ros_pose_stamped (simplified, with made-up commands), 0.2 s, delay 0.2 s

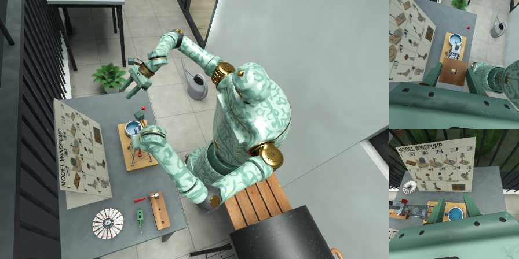R 598 -233 318, 69 18 -70, 25 -97 0, 43. L 575 26 345, 1 -53 -85, -100 -1 0, 57. Base. Camera 682 461 1144, -33 -45 -83, -93 32 20
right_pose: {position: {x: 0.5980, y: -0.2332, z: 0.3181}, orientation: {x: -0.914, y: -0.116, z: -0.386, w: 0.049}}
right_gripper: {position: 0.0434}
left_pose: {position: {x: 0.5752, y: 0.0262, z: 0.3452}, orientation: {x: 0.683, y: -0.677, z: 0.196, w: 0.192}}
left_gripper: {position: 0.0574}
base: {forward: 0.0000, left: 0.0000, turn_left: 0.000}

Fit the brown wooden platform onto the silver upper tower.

right_pose: {position: {x: 0.5982, y: -0.2332, z: 0.3180}, orientation: {x: -0.914, y: -0.117, z: -0.386, w: 0.050}}
left_pose: {position: {x: 0.5691, y: 0.0106, z: 0.3476}, orientation: {x: 0.683, y: -0.677, z: 0.196, w: 0.193}}
left_gripper: {position: 0.0474}
